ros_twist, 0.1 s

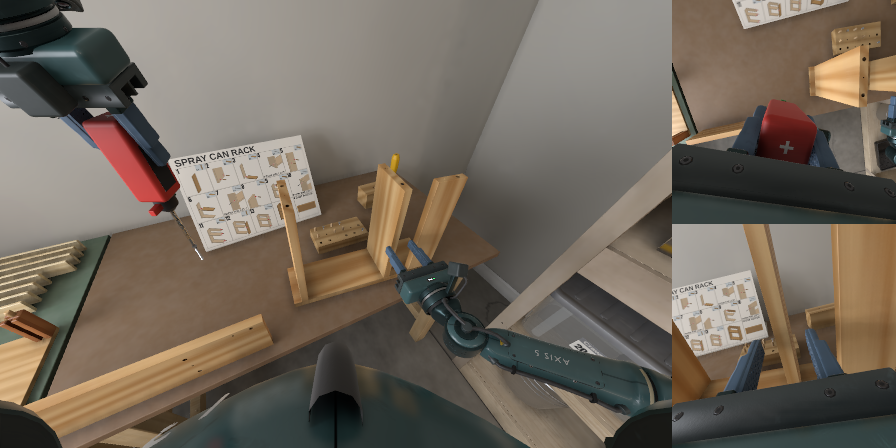R 470 -156 165, 95 31 -1, 31 -95 1, 50. L 386 253 443, 26 -1 -96, 0 -100 1, 42. Base. Head 0 42. Camera 113 0 569, 74 0 -67, 0 -100 0

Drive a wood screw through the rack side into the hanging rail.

right_twist: {linear: {x: -0.007, y: 0.011, z: 0.002}, angular: {x: 0.00, y: 0.00, z: 0.00}}
right_gripper: {position: 0.050}
left_twist: {linear: {x: 0.000, y: 0.000, z: 0.000}, angular: {x: 0.00, y: 0.00, z: 0.00}}
left_gripper: {position: 0.032}
cmd_vel: {linear: {x: 0.000, y: 0.000}, angular: {z: 0.00}}
head: {pan: 0.00, tilt: 0.00}
